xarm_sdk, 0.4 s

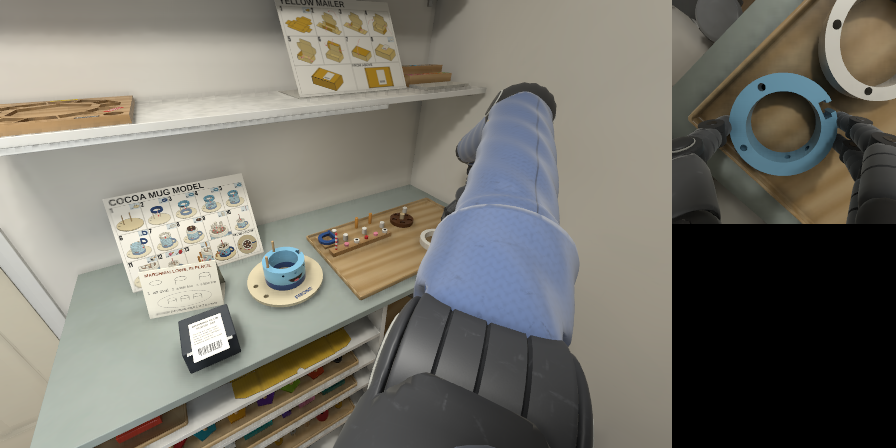R 151 -1201 32, -3 10 -100, 96 28 0, 124, tips 0 -75 178, 15 71 179, -15 71 179. Base. Head -60 32. Camera 97 -90 664, 43 -73 -53, -86 -51 0
arm.set_servo_cartesian([151.3, -1201.2, 31.8, 179.9, -5.6, 106.1])
arm.set_gripper_position(690)
arm.move_thumb(0.0, -75.1, 177.6)
arm.move_index(15.2, 71.2, 178.7)
arm.move_middle(-15.2, 71.0, 178.9)
base.move(0.0, 0.0, 0.0)
head.move(-59.6, 31.7)

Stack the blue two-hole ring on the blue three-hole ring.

arm.set_servo_cartesian([151.3, -1201.0, 64.4, 179.9, -5.7, 106.1])
arm.set_gripper_position(606)
arm.move_thumb(0.0, -43.1, 177.8)
arm.move_index(15.2, 45.2, 179.3)
arm.move_middle(-15.2, 44.3, 178.9)
